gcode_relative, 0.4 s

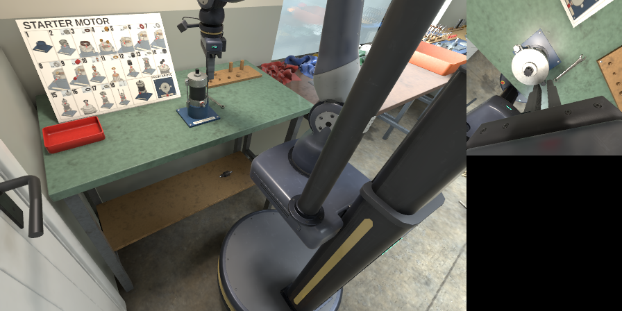R 444 169 1003, 0 1 -100, 96 -29 0, 14. Base. Camera -227 519 1353, 59 -43 -69, -51 -85 9

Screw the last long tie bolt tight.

G91 G1 X5.3 Y0.5 Z0.5 A-0.1 B0.2 C36.1 S14.0
